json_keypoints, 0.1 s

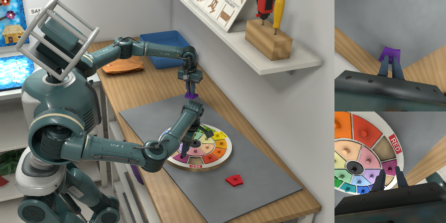R 487 45 72, -12 5 -99, -36 -93 0, 28. L 554 481 90, 9 7 -99, -85 52 -4, 11. Base. Camera 322 -1344 1179, 5 83 -55, 100 -6 1
{"right": {"points": [501.1, 38.7, 190.5, 495.4, 67.3, 71.6, 478.1, 22.2, 71.4]}, "left": {"points": [543.3, 472.5, 209.1, 540.8, 488.7, 89.2, 567.4, 472.4, 90.5]}, "base": [0.0, 0.0, 0.000]}

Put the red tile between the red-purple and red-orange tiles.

{"right": {"points": [518.1, 25.7, 194.7, 520.2, 50.9, 74.9, 502.6, 6.0, 74.9]}, "left": {"points": [531.4, 417.7, 210.2, 526.3, 423.9, 90.0, 546.5, 420.7, 90.7]}, "base": [0.0, -0.1, 0.000]}
